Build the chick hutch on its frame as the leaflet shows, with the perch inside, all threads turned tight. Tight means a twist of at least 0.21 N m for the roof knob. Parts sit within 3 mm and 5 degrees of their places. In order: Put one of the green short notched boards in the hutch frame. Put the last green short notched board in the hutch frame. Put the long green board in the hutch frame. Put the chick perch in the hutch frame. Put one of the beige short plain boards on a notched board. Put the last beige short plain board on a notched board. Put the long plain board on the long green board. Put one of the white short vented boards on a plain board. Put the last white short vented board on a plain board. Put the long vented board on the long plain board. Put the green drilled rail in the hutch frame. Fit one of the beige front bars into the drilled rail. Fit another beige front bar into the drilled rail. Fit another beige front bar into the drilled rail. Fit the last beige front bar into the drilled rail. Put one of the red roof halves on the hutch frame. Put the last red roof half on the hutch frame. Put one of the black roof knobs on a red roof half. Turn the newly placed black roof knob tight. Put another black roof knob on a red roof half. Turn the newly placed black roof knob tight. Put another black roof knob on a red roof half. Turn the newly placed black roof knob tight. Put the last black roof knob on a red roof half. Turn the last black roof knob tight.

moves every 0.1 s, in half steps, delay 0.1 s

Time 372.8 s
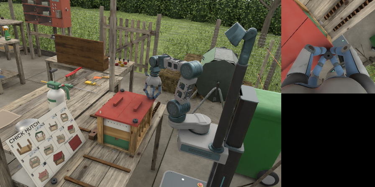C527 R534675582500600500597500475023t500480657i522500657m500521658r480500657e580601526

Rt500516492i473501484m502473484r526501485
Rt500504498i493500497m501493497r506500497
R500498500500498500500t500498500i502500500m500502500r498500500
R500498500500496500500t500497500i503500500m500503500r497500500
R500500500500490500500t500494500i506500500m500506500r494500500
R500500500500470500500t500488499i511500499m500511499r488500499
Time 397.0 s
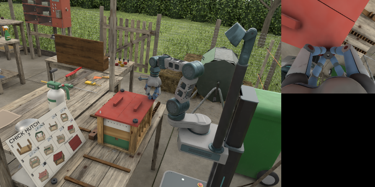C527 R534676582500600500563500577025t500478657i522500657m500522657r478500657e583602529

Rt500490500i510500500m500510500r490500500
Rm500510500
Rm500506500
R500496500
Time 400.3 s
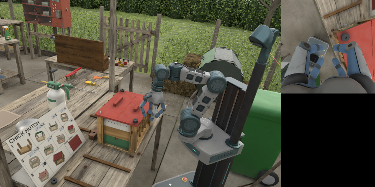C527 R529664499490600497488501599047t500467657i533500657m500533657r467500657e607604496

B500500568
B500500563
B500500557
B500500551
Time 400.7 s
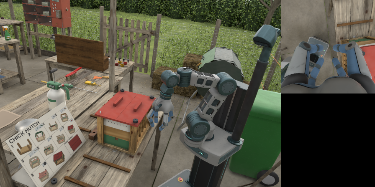C527 R539664478491600495467501594047t500467657i533500657m500533657r467500657e615604492

R499500502 B500500544
B500500537
B500500530
B500500522
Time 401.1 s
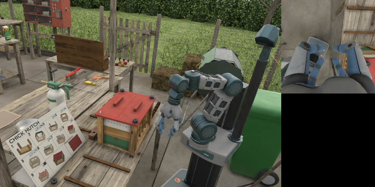C527 R548664466492600494454501589047t500467657i533500657m500533657r467500657e622604490

B500500514
R499500501
B506500500
B517500499
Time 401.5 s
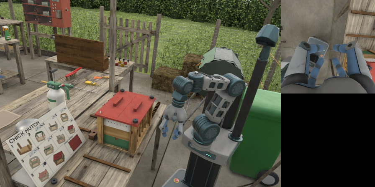C527 R551664463492600494450501587047t500467657i533500657m500533657r467500657e624604490

R496502496 B530500499
B542500499
B551500498
B556500498
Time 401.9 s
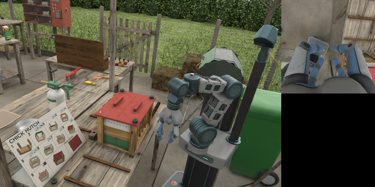C527 R543663453492599494450502587047t500467657i533500657m500533657r467500657e615604480

B559500499
B560500499
B558500499
B552500499
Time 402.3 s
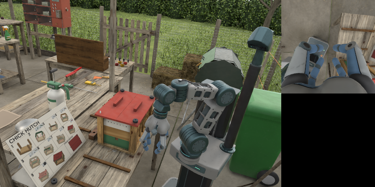C527 R523664431492600494450501587047t500467657i533500657m500533657r467500657e594604456

B544500499
B533500499
B521500500
hold
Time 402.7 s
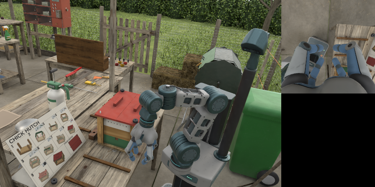C527 R512664418492600494451501587047t500467657i533500657m500533657r467500657e585604445

B501500496
B499500488
B500500478
B500500468
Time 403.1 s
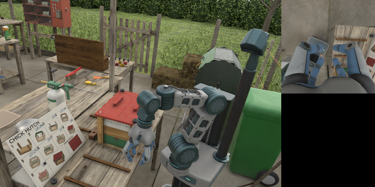C527 R510663418492599494452501588047t500467657i533500657m500533657r467500657e583604444

R499500501 B500500460
B500500453
R499500502 B500500447
R499500502 B500500441
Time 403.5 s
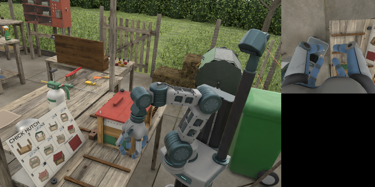C527 R502664428491600495463501593047t500467657i533500657m500533657r467500657e578604445

B500500436
B500500430
R499500502500502500500 B500500426
B500500423
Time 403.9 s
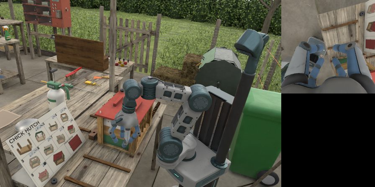C527 R492664447491600497482501598047t500467657i533500657m500533657r467500657e570604448

B500500422
B500500420
B500500420
B500500421
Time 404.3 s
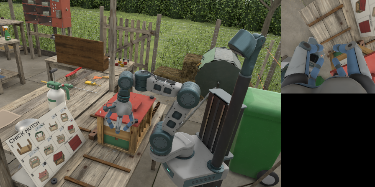C527 R485664472490600499507501600047t500467657i533500657m500533657r467500657e561604454

B500500424
B500500427
B500500431
B500500436
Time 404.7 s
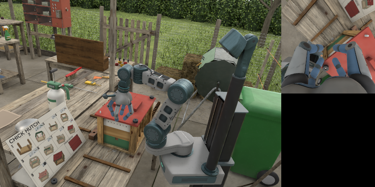C527 R484664497490600502530501595047t500467657i533500657m500533657r467500657e553604462

B500500442
R500500498 B500500448
B500500456
B500500464
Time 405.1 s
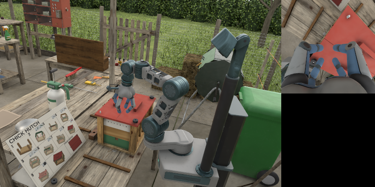C527 R488664516491600503548501588047t500467657i533500657m500533657r467500657e549604469

B500500472
B500500480
B500500489
R499500498500498500500
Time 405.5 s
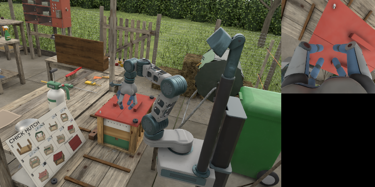C527 R491664525491600504556502583047t500467657i533500657m500533657r467500657e548604473

hold
hold
hold
R482500483500488500500m500499500r501500500
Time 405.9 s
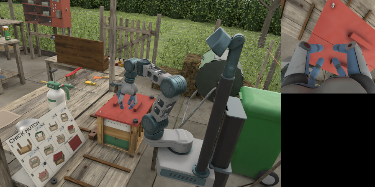C527 R491664526491600504555502583047t500467657i533500657m500533657r467500657e548604473

R460500463500474500500t500506498i490500497m500489496r511500496
R436500441502460499500t500503500i497500500m500498500r502500500
R421500425503448501500t500507498i489500497m500488496r511500496
R411500415503442501500t500499501i502500502m500503502r497500502
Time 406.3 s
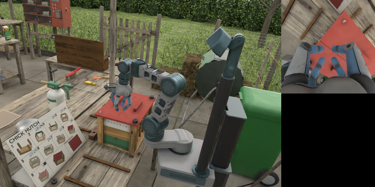C527 R480664516491600503535501594038t500471656i528500656m500528656r472500656e547603475

R407500415503440501500t500506498i491500497m500490497r509500497
R407502415504440501500t500497501i505500502m500506502r494500502
R407502415503440503500t500497502r495500502
R406500413503440503500
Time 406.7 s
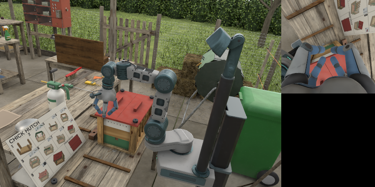C527 R461664497490600501490498600034t500472656i526500656m500525656r474500655e539600478

R406500413503440503500t500498501
R406500413503438503500
R407500415504438505500
R407502415505440509500
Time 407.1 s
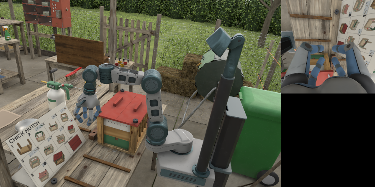C527 R440664478489599499447495585042t500469658i530500657m500530657r470500657e522602478

R407508415506438511500
R412526419508436510500
R419548428507434508500
R432576440508434506500
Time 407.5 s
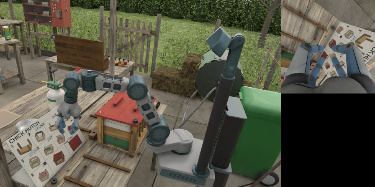C527 R421668460484599498415488551042t500469658i530500657m500530657r470500657e504608472

R443598454508434506500
R454610462509436508500
R460612469509440508500
R463612470508444506500
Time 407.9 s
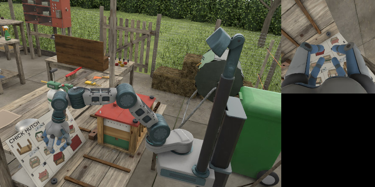C527 R410689449482598497402483505042t500469658i530500657m500530657r470500657e492618467

R464604474507448502500
R473580482505458496500
R482550489504472492500
R491524497503488495500
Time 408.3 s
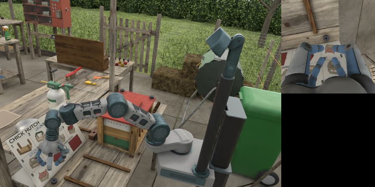C527 R403709443485599496406485470042t500469658i530500657m500530657r470500657e483629464

hold
hold
hold
hold
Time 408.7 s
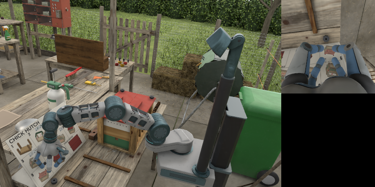C527 R403710443487599496407486467042t500469658i530500657m500530657r470500657e480634463

R506520498503498495500
R513542494506498492500
R516564491507498489500
R518572490508498487500
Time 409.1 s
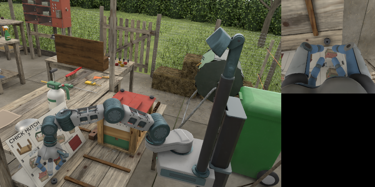C527 R404717442491600499407491466042t500469658i530500657m500530657r470500657e479636462

R511572494
R503566497
R503552501500500500500
R501538502
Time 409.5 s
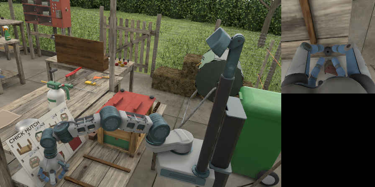C527 R407732441496600502406497465042t500469658i530500657m500530657r470500657e476645459

R498520501
hold
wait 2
Rt500506500i495500500m500495500r506500500
Rt500512500i489500500m500489500r512500500
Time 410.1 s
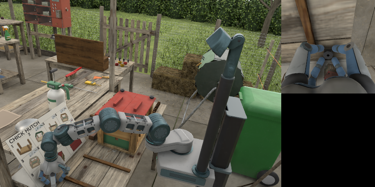C527 R406735441496600502406497465042t500469658i530500657m500530657r470500657e475648459

Rt500512500i489500500m500489500r512500500
Rt500503499i496500499m500496499r504500499
Rt500511494i483500491m500483491r517500491
Rt500520487i470500480m500469480r531500479
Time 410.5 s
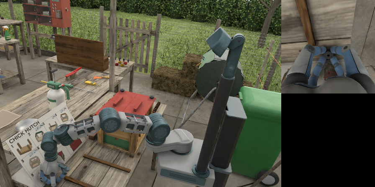C527 R406735441496600502406497465027t500478659i524500658m500524658r477500659e475648459

R500496500t500524484i464500475m500464475r536500474
R503478501t500523486i465500476m500465476r535500475
R505456509500496500500r534500476
R516434530500478500500
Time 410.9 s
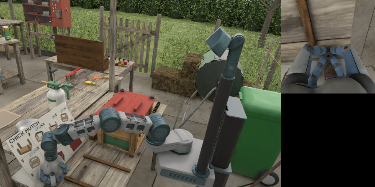C527 R406734441496600502406497465023t500480656i522500656m500522656r480500656e475647459

R531422555501458497500
R540416569501446497500e540414538
R543416572503444497500e545420540
R544416570503442495500e545430546
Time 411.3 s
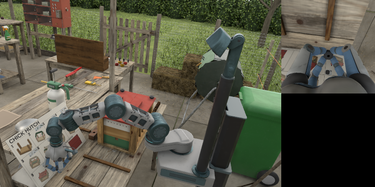C527 R412718451496600501419497441023t500480656i522500656m500522656r479500656e481630466

R544418576503442495500
R544418576501442496500
R545416572501442496500
R543416574501442497500
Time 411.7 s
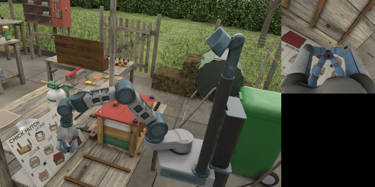C527 R421700467497600501451500413023t500480656i522500656m500522656r479500656e492616476

R542416577501442497500
R541416575501444496500t500521488
R541418575501446496500
R545424578501446497500
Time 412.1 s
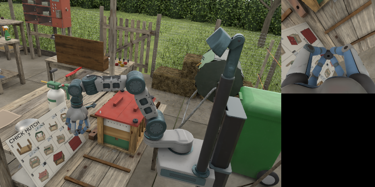C527 R431682483498600501492500400023t500480656i522500656m500522656r480500656e504607486

R548430583501444497500
R549450585501444497500
R547472586499442498500
R550492589499442496500
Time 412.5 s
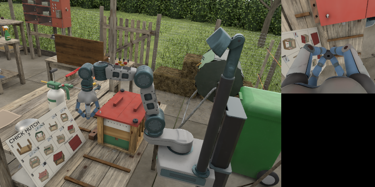C527 R441667500498600501533501406023t500480656i522500656m500522656r480500656e514603496

R552508588499448498500
R539520567499460498500
R524522542501474497500e514498512
R511514520502488499500
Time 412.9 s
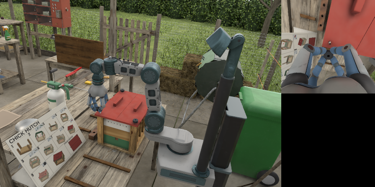C527 R451668518500600499566500425023t500480656i522500656m500522656r480500656e522601505

hold
R500500500500500500500
hold
R500500500
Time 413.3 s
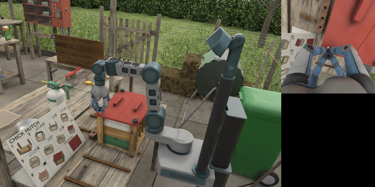C527 R453670521500600500570500429023t500480656i522500656m500522656r480500656e523601505

hold
Rt500521489m500465475r535500476
hold
hold
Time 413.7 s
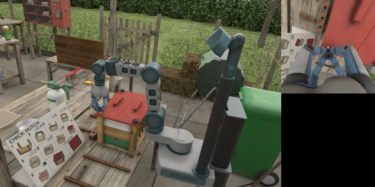C527 R453670521500600500570500429023t500479656i522500656m500522656r480500656e523601505

R499500503
R500502506
R499504511
R500504513
